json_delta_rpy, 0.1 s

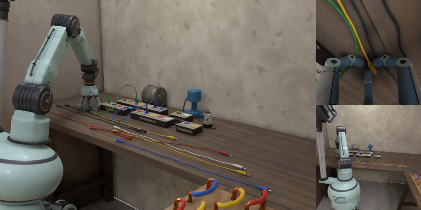R 434 257 0, 1 9 -100, -46 89 8, 22, tips 0 -19 131, 17 10 132, -16 9 132. Base. Camera -760 -1315 560, 72 64 -26, 66 -75 -1

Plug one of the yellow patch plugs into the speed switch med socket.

{"arm": {"grip": 0.10}}
